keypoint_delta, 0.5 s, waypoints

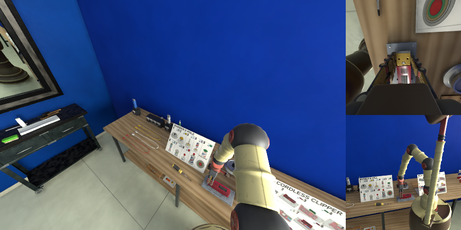R 295 947 442, 0 100 -1, 59 1 81, 43. Base. Camera 1014, 0 59 81, 100 0 0

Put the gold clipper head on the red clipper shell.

R499504500495500491507500508 B500500500
